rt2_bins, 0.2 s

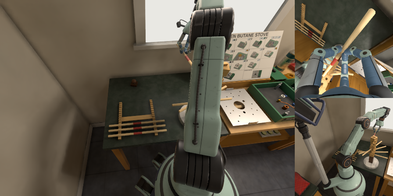R 261 -493 290, 2 28 -96, -64 -73 -23, 5, tips 0 -14 145, 5 7 142, -6 7 143. Base. Head -52 51. Camera 22 150 682, 39 -49 -78, -79 -62 0

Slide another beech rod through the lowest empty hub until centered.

0 119 117 134 130 127 117 255 128 128 128 128 128 128 128 128 128 128 128 128 128 128
